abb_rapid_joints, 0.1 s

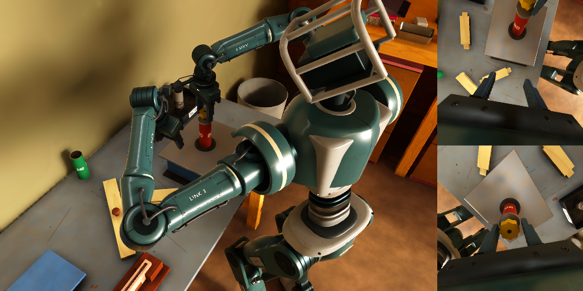R joints 123 -16 -110 72 -49 76 166, 381 157 245, 0 1 -100, 100 0 0, 47. L joints 84 97 -58 129 -63 92 -28, 302 329 281, 15 -31 -94, -90 -43 0, 60. Torso joints 383. Base. Camera -364 644 991, 57 -42 -71, -58 -82 2
T_ROB_R: MoveAbsJ [123.5,-15.7,-110.3,72.0,-48.6,75.6,166.1], vmax, fine, tool0;
T_ROB_R: g_MoveTo 46.5;
T_ROB_L: MoveAbsJ [83.6,97.1,-57.8,128.7,-62.6,91.6,-27.8], vmax, fine, tool0;
T_ROB_L: g_MoveTo 59.5;
Set_torso [383.0];
Set_base [0.0,0.0,0.0];

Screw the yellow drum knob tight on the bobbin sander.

T_ROB_R: MoveAbsJ [123.0,-15.5,-109.8,72.2,-49.2,75.9,163.3], vmax, fine, tool0;
Set_base [-0.1,0.0,0.0];
